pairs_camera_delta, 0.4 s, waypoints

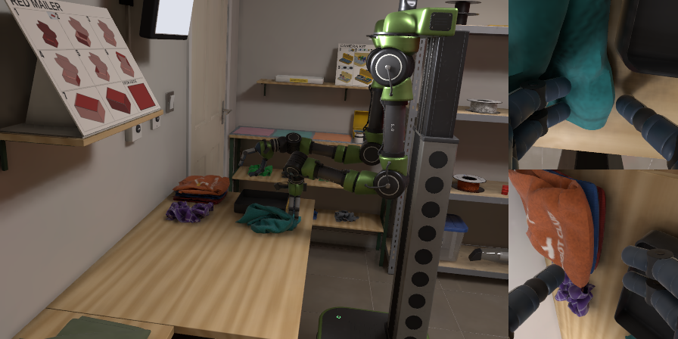R -33 -5 2071, -70 71 1, 70 68 21, 46, tips 0 -32 145, 12 31 146, -12 31 146. L 157 178 1844, -4 96 26, 13 -26 96, 36, tips 0 28 145, 12 -26 146, -12 -26 147. Base. Camera 678, 4 -96 -27

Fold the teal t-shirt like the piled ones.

R: position x=+0 y=-1 z=+0 rotation rx=+0.2 ry=-0.1 rz=+0.5 grip=+1 thumb thumb_x=+0 thumb_y=-2 thumb_z=+0 index index_x=+0 index_y=+0 index_z=+0 middle middle_x=+0 middle_y=+0 middle_z=+0 | L: position x=+0 y=+4 z=+1 rotation rx=+0.2 ry=-0.2 rz=+0.8 grip=+1 thumb thumb_x=+0 thumb_y=+0 thumb_z=+0 index index_x=+0 index_y=+0 index_z=+0 middle middle_x=+0 middle_y=+0 middle_z=+0 | base forward=+0 left=+0 turn_left=+0.0
